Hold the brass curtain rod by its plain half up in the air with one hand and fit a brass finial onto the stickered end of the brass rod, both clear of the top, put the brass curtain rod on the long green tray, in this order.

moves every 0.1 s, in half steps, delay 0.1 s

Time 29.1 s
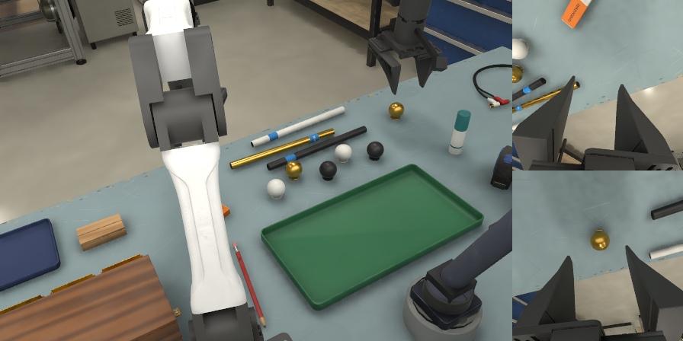C539 R573632472497599513405501470066 L464628420507599512403505523054

R494510507510510502500 L542512550511544498500
R492512507510510502500 L544512552511544498497
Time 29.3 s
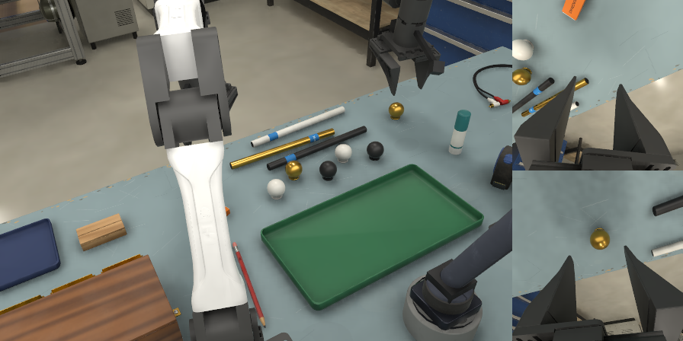C539 R573633472497599516404502473063 L468628424509599513406504535051

R492510509512510503500 L546514553511544498500
R492510509512512503497 L546516553509546498497
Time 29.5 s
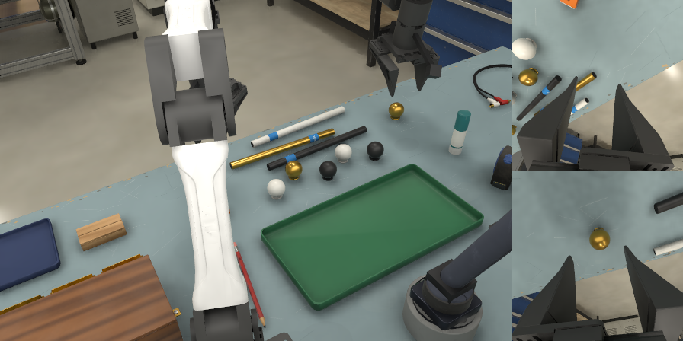C539 R572634473497598518403502476063 L471629428511598515411503546048

R494510509512512503500 L546518551508544500500
R494510509512512503500 L544520551508544500497
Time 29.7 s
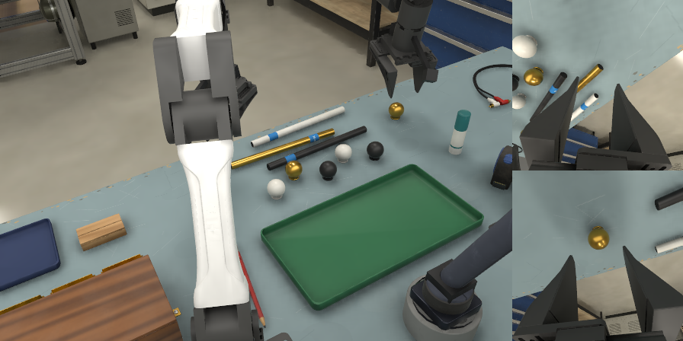C539 R572635474497598521402502480060 L475630432514598516418502558045

R494510507512510503500 L546524545509544498500
R494510507511510504500 L544526542509544498497
